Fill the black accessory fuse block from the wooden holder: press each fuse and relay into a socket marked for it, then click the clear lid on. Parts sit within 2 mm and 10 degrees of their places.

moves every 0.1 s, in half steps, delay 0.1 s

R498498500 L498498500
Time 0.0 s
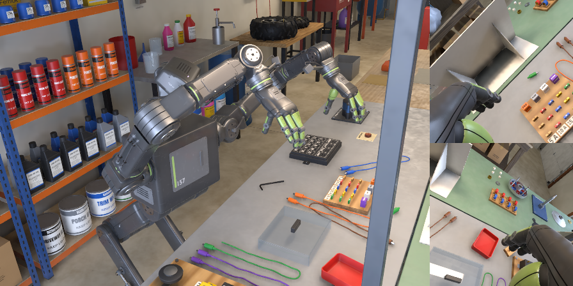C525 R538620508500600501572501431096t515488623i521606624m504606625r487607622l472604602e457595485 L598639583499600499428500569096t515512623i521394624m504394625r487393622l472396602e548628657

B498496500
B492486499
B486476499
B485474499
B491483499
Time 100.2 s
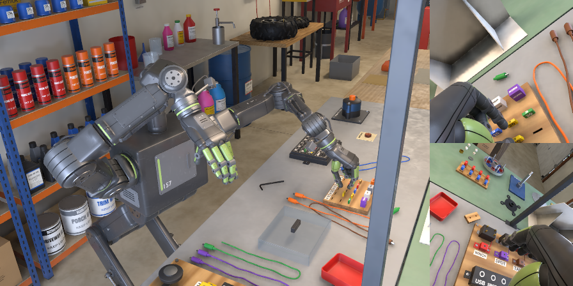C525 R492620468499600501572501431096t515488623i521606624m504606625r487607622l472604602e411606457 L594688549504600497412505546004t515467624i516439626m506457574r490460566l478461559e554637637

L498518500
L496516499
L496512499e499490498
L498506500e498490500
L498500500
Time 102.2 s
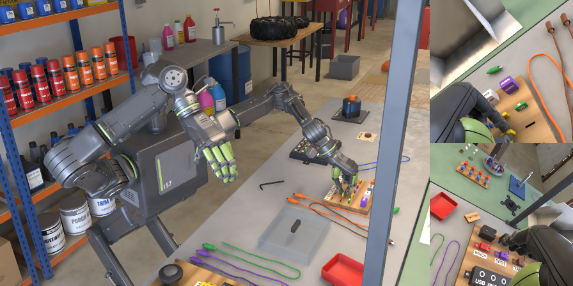C525 R492620468499600501572501431096t515488623i521606624m504606625r487607622l472604602e411606457 L594693549503600497412504546000t515462624i517446625m506457569r491460561l480460555e554637637

Lm500500497r500500497l500500498
L498496500
L498490500m500500497r499499498l500499498
L498480501
L497460505
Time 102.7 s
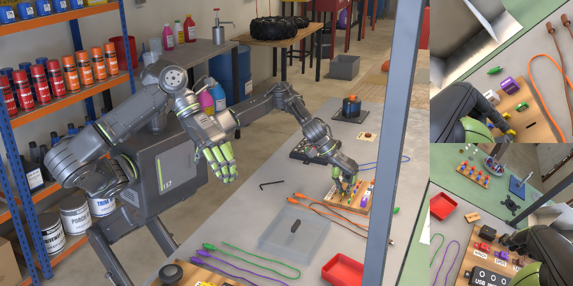C525 R492620468499600501572501431096t515488623i521606624m504606625r487607622l472604602e411606457 L594691549503600497412504547000t515462624i517446625m506456565r490459557l479460552e553636637

L496442518m500499498r500499499l500499499
L495436546
L494442577
L491458597r500498499l500499500
L491476605
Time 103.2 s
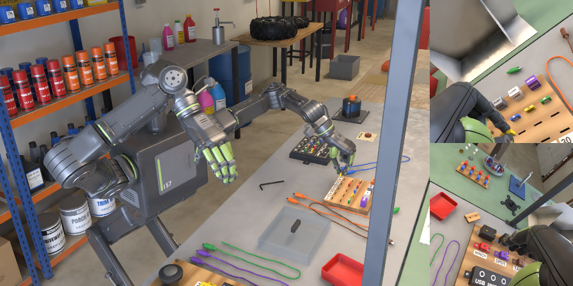C525 R492620468499600501572501431096t515488623i521606624m504606625r487607622l472604602e411606457 L594678561503600496412505546000t515462624i517446625m506455563r490458556l478459551e549640645

L492490609
L492496609
L492498609e453588532
L493500607
L492500609
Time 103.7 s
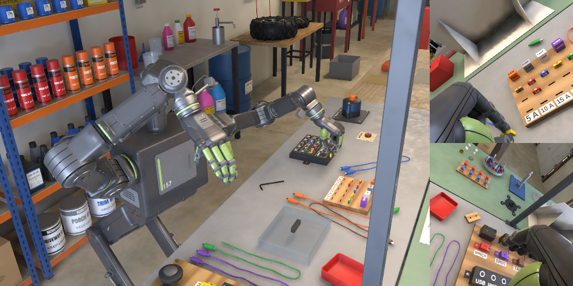C525 R492619468499600501572501431096t515488623i521606624m504606625r487607622l472604602e411606457 L592676593504600496412505546000t515462624i517446625m506455563r490457556l478458551e535670660

L492498609
L494500610t502490497
L495500608
L494500610
L494504610
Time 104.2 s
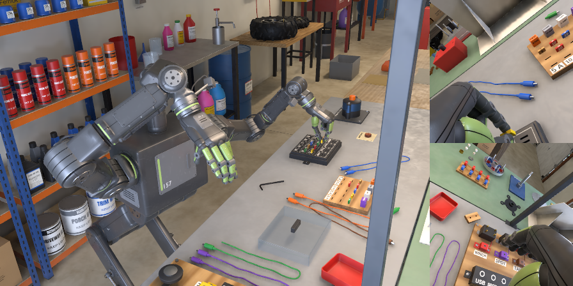C525 R492619468500600501572501431096t515488623i521606624m504606625r487607622l472604602e411606457 L591676620504600496411505546000t516462624i517446625m506455563r490457556l478458551e527682661

L493512605502502500500e466512514
L495520599e458504521
L496532577e464510514
L497540549e472518504
L499534522
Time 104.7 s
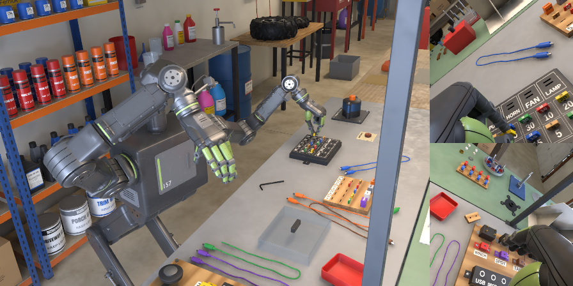C525 R492619469500600501572501431096t515488623i521606624m504606625r487607622l472604602e411606457 L590683646504600497412505547000t516462624i517446625m506455563r490457556l478458551e516689664

L501520504
hold
L499500496
hold
hold
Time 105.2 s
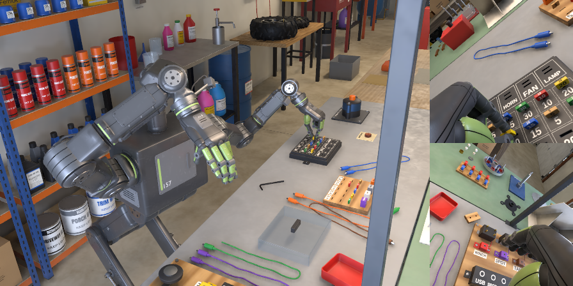C525 R492619468500600501572501431096t515488623i521606624m504606625r487607622l472604602e411606457 L590686647504600497412505547000t516462624i517446625m506455563r490457556l478458551e514690664

hold
hold
hold
L501496496
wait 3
L500500500500494498500
L500502500499490496500
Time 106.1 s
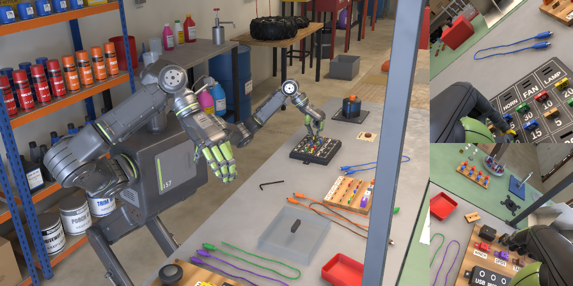C525 R492619468500600501572501431096t515488623i521606624m504606625r487607622l472604602e411606457 L590686647504600498411505545000t516462624i517446625m506455563r490457556l478458551e514690664

L500504498499494496500
L500504498500498498500
L498504500
L498506500t503490497i501509497
hold
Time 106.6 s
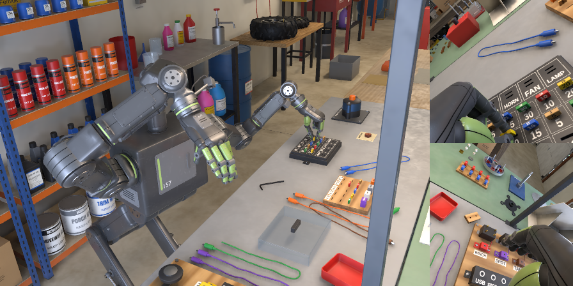C525 R492619468500600501572501431096t515488623i521606624m504606625r487607622l472604602e411606457 L590688647507600497410507543000t516461624i517446626m506455563r490457556l478458551e513692663

hold
hold
L500506500501500504500t503483493i503518492m500500501r500500501l500501501
L498510501502500507500t504472486i505529485
L496512501504500507500t505468483i507533481
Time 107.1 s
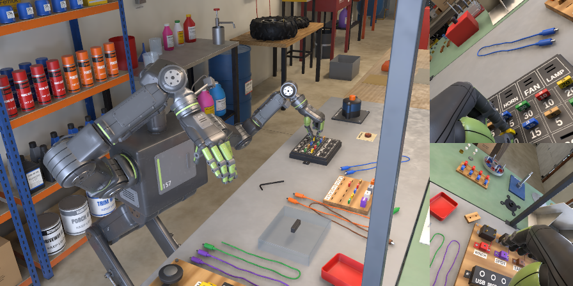C525 R492619468500600501572501431096t515488623i521606624m504606625r487607622l472604602e411606457 L590688647505600498410505543000t516460624i516446625m506455563r490457557l478459552e513691663

L495514503502500507500r499500500l501500500
L497516503m500500499r499500499
L497520503501500504500l500499499
L497524503
L497526503
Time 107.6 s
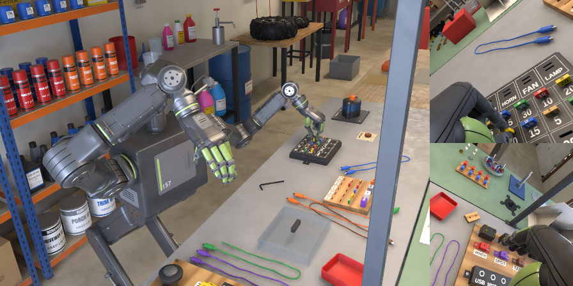C525 R492619468500600501572501431096t515488623i521606624m504606625r487607622l472604602e411606457 L590689647503600499410504543000t516459623i516446626m506455563r489457556l478458551e513691663

Lt504470484i507534480
L497524505501498506500
hold
hold
L500514502501500502500t502484493i503519492
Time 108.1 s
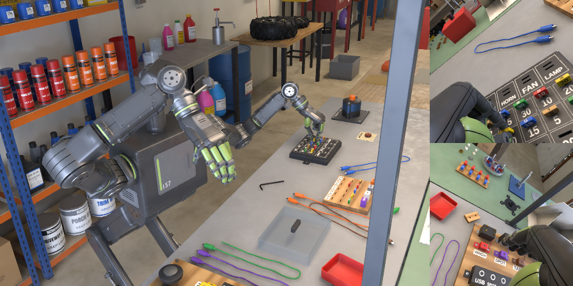C525 R492619468500600501572501431096t515488623i521606624m504606625r487607622l472604602e411606457 L590689647503600499409503542000t515458623i517445626m506455563r489457556l478458551e513691663

L500506498500500500500t500501500i500501500
L500502498t500502500i499498500
L499498498t500504500i498496499
L499496498t500505500i499495499m500500502r500501502l500501501
L499492498t500507501i499495499m500503504r500500504l501502504
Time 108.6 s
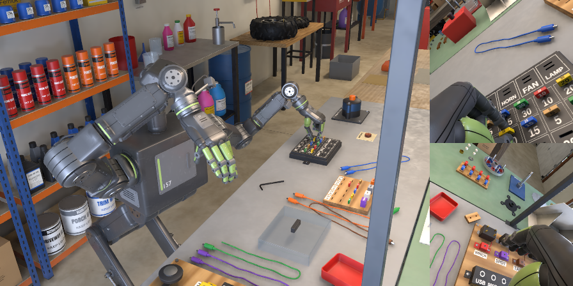C525 R492619469499600501572501431096t515488623i521606624m504606625r487607622l472604602e411606457 L590689647503600499409503542000t515463623i516442625m506455563r489457556l478458551e513691663

L499488498t500504501i499497500m500501507r500501504l501501503
L499480496m500500504r500502506l501502505
L501464488m500500503l500500503
L504450474i500501500m500500502r500501504l500500503
L507452444500502498500m500500502l501500502
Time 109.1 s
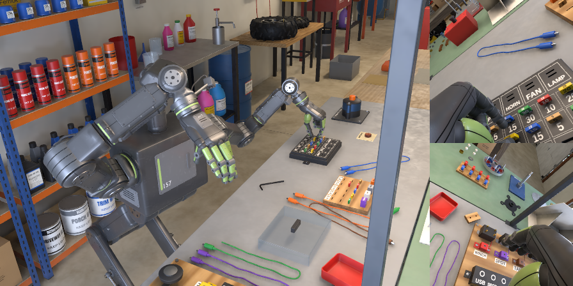C525 R492619468500600501572501431096t515488623i521606624m504606625r487607622l472604602e411606457 L590682644503600499410503542004t515467624i516438625m506457570r490460564l478460557e517687664

L512460416m500500502r500500502
L516474401m500500502
L517484395m500500502l500500501e529464499
L515492395500502500500m500500502
L514496397l500501501
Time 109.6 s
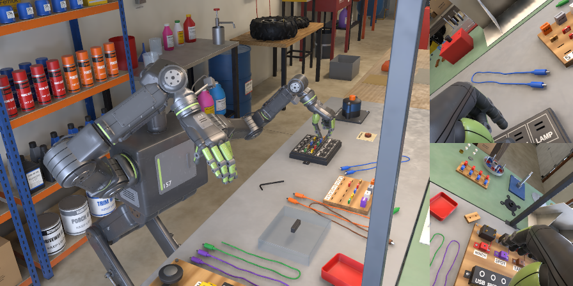C525 R492619468499600501572501431096t515488623i521606624m504606625r487607622l472604602e411605457 L594676619503600499410503544004t515467624i516439625m507457573r490460566l478460559e526678663

L514498397499502498500m500499502
L514498397499502498500
L514498397
L515496395498502500500
L515498395
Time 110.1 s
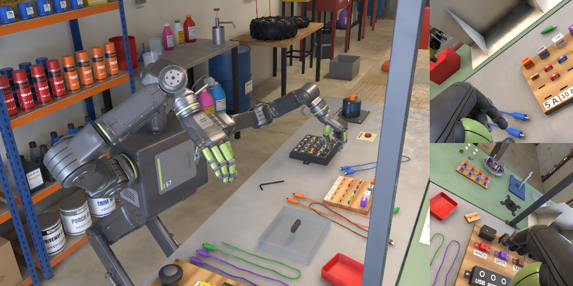C525 R492619468499600501572501431096t515488623i521606624m504606625r487607622l472604602e411606457 L599676591504600498411504545004t515467624i516439625m507456574r490460566l478461560e537663658

L516502397499502498500
L516510399
L515520405
L509532426e528454461
L507540454e519484474
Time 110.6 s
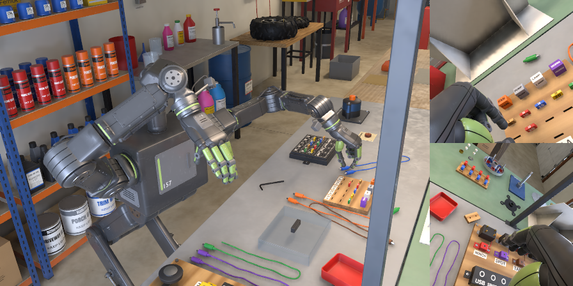C525 R492620468499600501572501431096t515488623i521606624m504606625r487607622l472604602e411606457 L602681566504600498412504546004t515467624i516439625m507456574r490460566l478461560e548644647

L503532480
L499518494
L498508500
L498500501
hold
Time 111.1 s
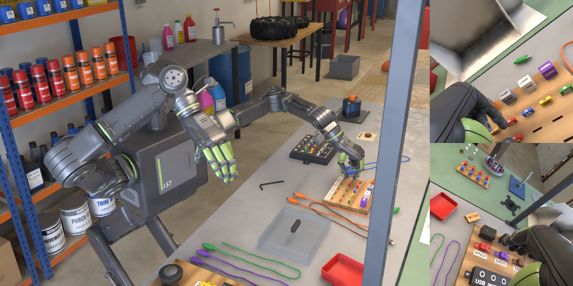C525 R492619468499600501572501431096t515488623i521606624m504606625r487607622l472604602e411605457 L603687563504600498411505546004t515467624i516439625m507456574r490460566l478461560e549644646

L498496500500502500500
hold
hold
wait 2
L496498501
hold
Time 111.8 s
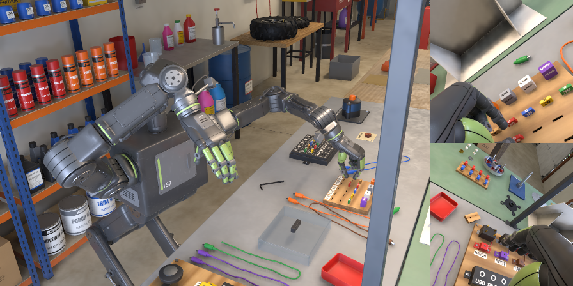C525 R492620468499600501572501431096t515488623i521606624m504606625r487607622l472604602e411605457 L603687563504600498412505547004t515467624i516439625m507456574r490460566l478461560e549644646

hold
hold
L496502499
L496508499498498501500
L498514500
L498516500500500500500
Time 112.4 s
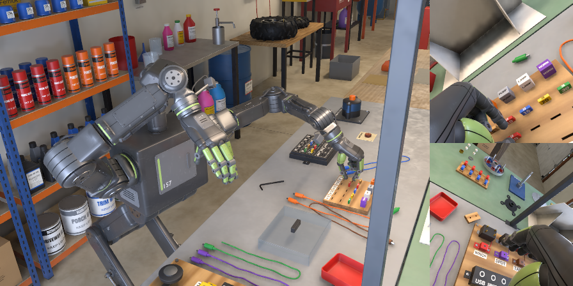C525 R492619468499600501572501431096t515488623i521606624m504606625r487607622l472604602e411605457 L603689563503600497411504546004t515467624i516439625m507456574r490460566l478461560e549645647

L498516500
L499512498
L499508498
L498504500
hold
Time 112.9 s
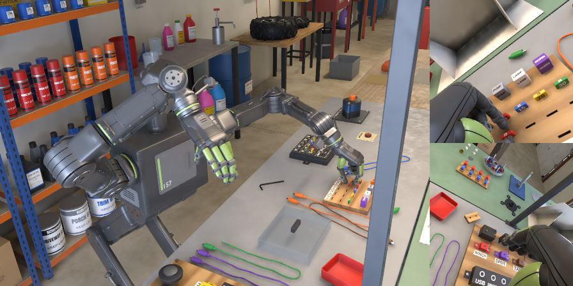C525 R492620468499600501572501431096t515488623i521606624m504606625r487607622l472604602e411606457 L603692563503600497412504547004t515467624i516439625m507456574r490460566l478461560e549645646

hold
Lt499496500i500504500
hold
Lt500496500i501505500
Lt500496500i500505500
Lt500496500i500505500
